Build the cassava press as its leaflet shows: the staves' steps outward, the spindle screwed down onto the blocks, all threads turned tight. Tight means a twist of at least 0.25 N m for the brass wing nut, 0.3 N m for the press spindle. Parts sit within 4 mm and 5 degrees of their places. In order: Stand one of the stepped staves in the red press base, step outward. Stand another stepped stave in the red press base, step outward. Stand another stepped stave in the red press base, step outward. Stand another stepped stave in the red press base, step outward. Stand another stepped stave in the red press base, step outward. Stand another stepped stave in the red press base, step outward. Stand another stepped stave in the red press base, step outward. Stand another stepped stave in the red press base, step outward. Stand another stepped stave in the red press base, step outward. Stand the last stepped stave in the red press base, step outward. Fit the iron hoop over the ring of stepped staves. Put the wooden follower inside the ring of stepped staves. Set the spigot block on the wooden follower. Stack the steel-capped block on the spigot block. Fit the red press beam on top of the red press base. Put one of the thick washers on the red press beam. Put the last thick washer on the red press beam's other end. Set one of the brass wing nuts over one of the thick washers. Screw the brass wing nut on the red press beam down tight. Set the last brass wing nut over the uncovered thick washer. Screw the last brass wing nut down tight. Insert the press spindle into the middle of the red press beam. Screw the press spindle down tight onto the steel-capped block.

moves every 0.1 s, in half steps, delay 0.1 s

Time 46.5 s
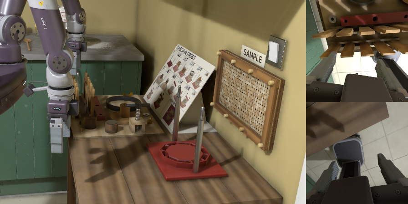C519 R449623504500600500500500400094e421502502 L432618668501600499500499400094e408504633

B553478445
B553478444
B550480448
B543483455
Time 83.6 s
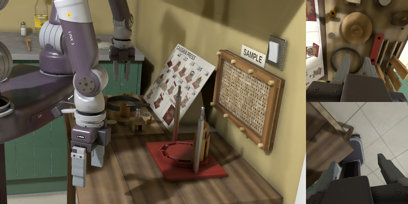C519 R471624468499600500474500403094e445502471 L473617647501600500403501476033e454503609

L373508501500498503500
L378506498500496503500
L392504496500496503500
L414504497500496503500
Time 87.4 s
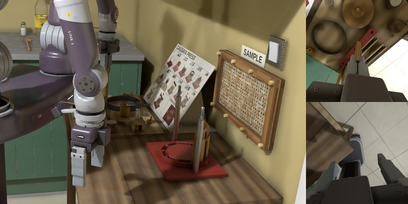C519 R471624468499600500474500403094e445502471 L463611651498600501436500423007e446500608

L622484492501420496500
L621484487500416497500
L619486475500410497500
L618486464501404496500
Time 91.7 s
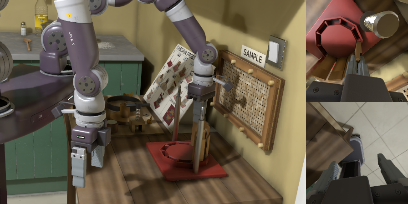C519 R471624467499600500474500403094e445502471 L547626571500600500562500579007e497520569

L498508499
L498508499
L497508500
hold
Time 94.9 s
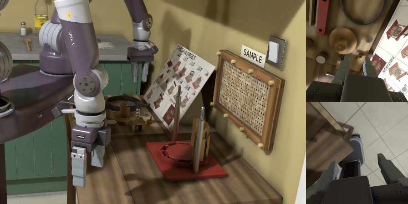C519 R471624468499600500474500403094e445502471 L491616646501600499591500541033e464507607

L382506546502510501500
L382506546500508503500
L384506547500506503500
L388508548502506501500
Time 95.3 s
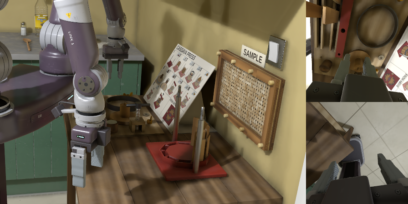C519 R471624468499600500474500403094e445502471 L466617657501600499594499533033e452506614

L399506544502508501500
L412504536500508503500
L436504524502506504500
L461502518
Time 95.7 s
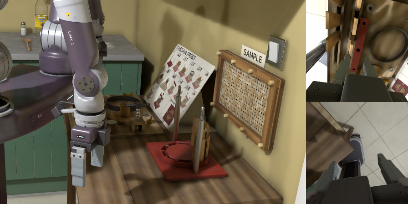C519 R471624468499600500474500403094e445502471 L445619666501600499596499528033e440509620

L481500508502502501500
hold
hold
hold
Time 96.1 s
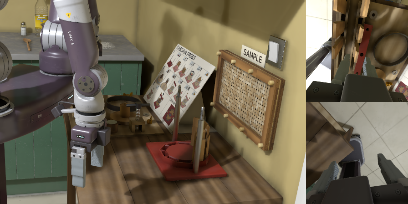C519 R471624468499600500474500403094e445502471 L442619668501600500596499527033e437510621

hold
hold
L501498498
hold
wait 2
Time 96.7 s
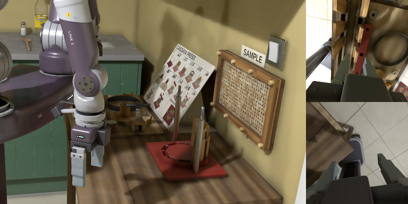C519 R471624468499600500474500403094e445502471 L442619668500600500596500527033e438510621

L498508496
L497520498
L497532498
L500540497499500502500
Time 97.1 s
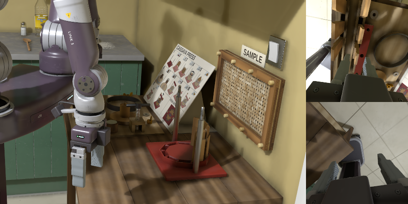C519 R471624468499600500474500403094e445502471 L442623668500600500596500527033e438511622

L500536497
L500524497
L498512499
L500504497501500498467
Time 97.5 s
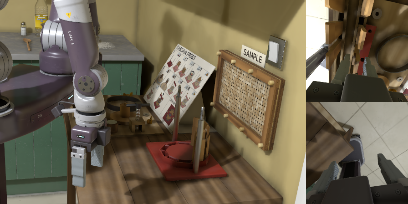C519 R471624468499600500474500403094e445502471 L442630668500600499596501527033e438516626

L500498497
hold
hold
L498496499
L498482499
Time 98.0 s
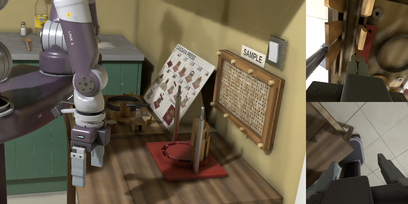C519 R471624468499600500474500403094e445502471 L442630668500600499596500527007e438516626

L500466497
L502448497
L509438494500504500500
L535448481499518502500
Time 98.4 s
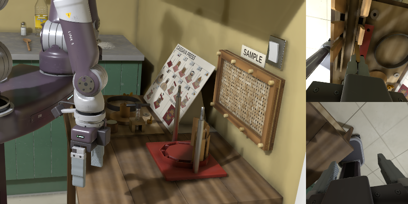C519 R471624468499600500474500403094e445502471 L442622668500600500596500527007e438512623

L563462467499532502500
L590472455500544500500
L607476448498552499500
L612476445498556499500
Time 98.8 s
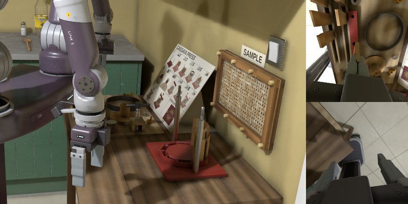C519 R471624468499600500474500403094e445502471 L457614660499600500600501500007e444505615

L614478446498556499500
L616482447498558499500
L616486447500562497500
L614490443497564498500
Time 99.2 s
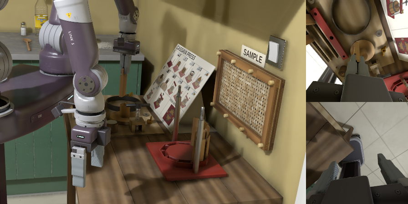C519 R471624468499600500474500403094e445502471 L483610648498600501590502457007e456502607

L612494439497566498500
L608496431498568499500
L604494423500568497500
L599494417500568497500
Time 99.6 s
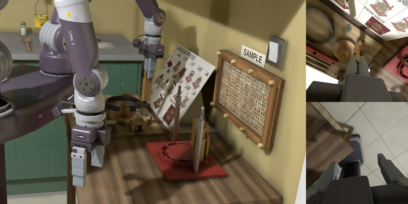C519 R471624468499600500474500403094e445502471 L507609634498600500558501419007e468503600

L596496414498566499500
L589498410498558499500
L584502406497550498500
L575514399497536498500
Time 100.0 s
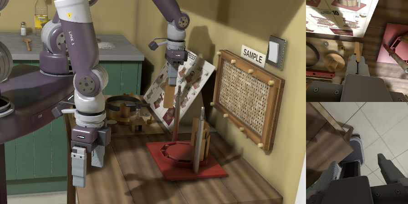C519 R471624468499600500474500403094e445502471 L527608614499600501515501401007e478506591

L563526395498522499500
L547536392500512497500
L533538391500506497500
L514534403498504499500
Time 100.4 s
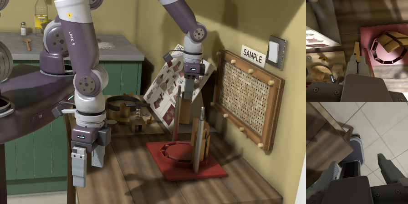C519 R471624468499600500474500403094e445502471 L540615591499600501500501400007e488511581

L499530419498504499500
L491522440497504498500
L489514462498504499500
L492506481
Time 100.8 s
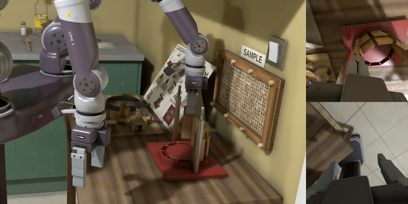C519 R471624467499600500474500403094e445502471 L540621575500600500497500400007e491513572

hold
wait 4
L497498500
hold
hold
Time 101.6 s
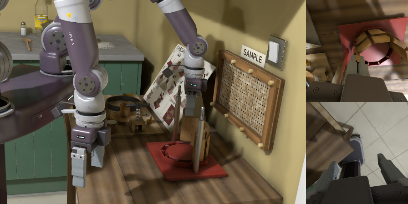C519 R471624467499600500474500403094e445502471 L539621574500600500497500400007e491513571

hold
L496500499
L493504500500502500500
L493506500
L494506501
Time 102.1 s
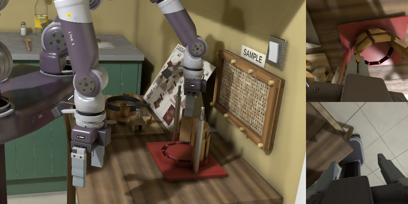C519 R471624467499600500474500403094e445502471 L538622574499600500496500400007e491514571

L497508500
L498508499
L498506499
L497506500
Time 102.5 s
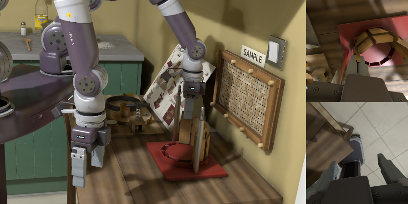C519 R471624467499600500474500403094e445502471 L538624574499600500496500400007e492515571

L497508500
L498508499
L498508499
L497506500
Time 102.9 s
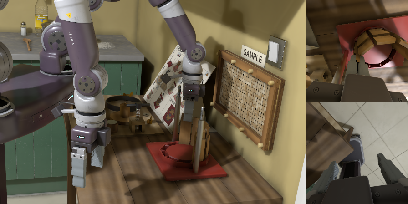C519 R471624467499600500474500403094e445502471 L538627574500600500496500400007e492516571

L497506500
L497508500
L498506499
hold
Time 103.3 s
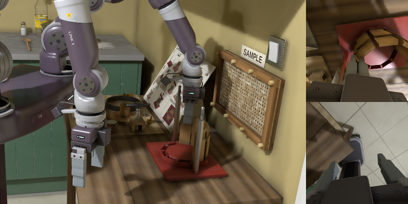C519 R471624467499600500474500403094e445502471 L538629574500600500496500400007e493517571

hold
L497498500498500499523
hold
hold
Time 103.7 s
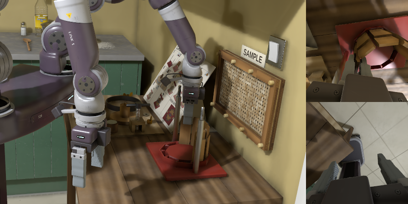C519 R471624467499600500474500403094e445502471 L538629574500600500496500400029e493518571

L498498499
L498496499
L498484499
L498466499
L496448499
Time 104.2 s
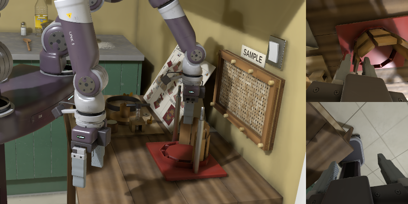C519 R471624467499600500474500403094e445502471 L538627574500600500496500400030e493517572

L498440503500498500503
L502452524502492501500
L505470549500482503500
L503486578499472502500
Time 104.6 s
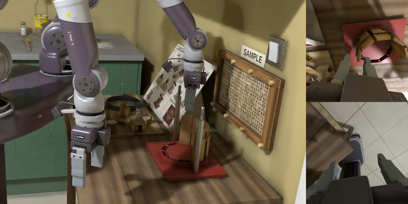C519 R471624467499600500474500403094e445502471 L539616578500600500500500400033e488511572

L497496603500464500500
L477500613501458498500
L453502610501454498500
L431502601502452501500
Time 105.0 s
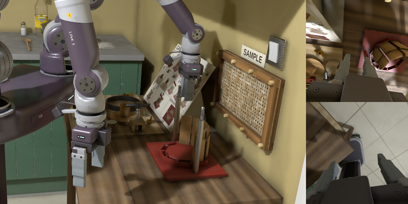C519 R471624468499600500474500403094e445502471 L537615600500600499529499404033e487511583

L417502593502452501500
L408502584503452500500
L403502577503452500500
L399502574502452501500
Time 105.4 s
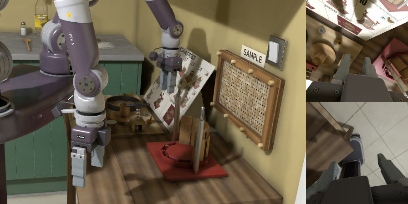C519 R471624468499600500474500403094e445502471 L519616621501600499562499421033e479509594

L395502568502454501500
L389502559502456501500
L384504553500460503500
L382502543500464503500
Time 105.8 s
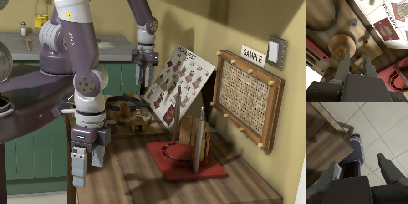C519 R471624468499600500474500403094e445502471 L496617636501600499585499447033e467506603

L378502535502466501500
L379504531502466501500
L379502531500464503500
L379502533502460504500
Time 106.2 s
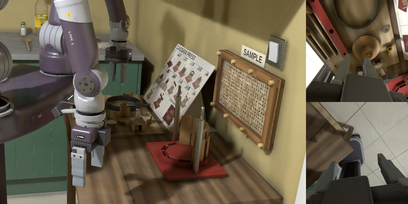C519 R471624468499600500474500403094e445502471 L470618645502600499596498471033e454504608

L381504537502458504500
L383504544500458503500
L387502549500458503500
L399502546500460503500
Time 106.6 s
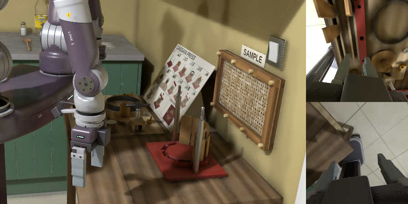C519 R471624468499600500474500403094e445502471 L445619655501600499600499503033e440504613

L417502540500466503500
L440500529502476504500
L461500518503484502500
L481498508
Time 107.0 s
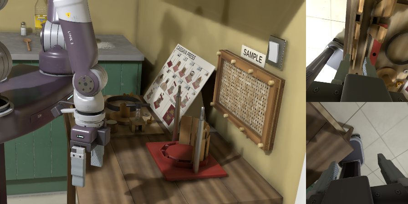C519 R471624468499600500474500403094e445502471 L429619663501600499597499525033e431508619

hold
hold
hold
hold
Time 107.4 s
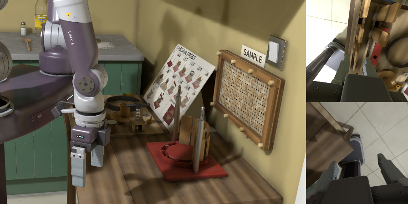C519 R471624468499600500474500403094e445502471 L427619664501600500596500527033e430508619

hold
L502498497
hold
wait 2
L500510497500498500500
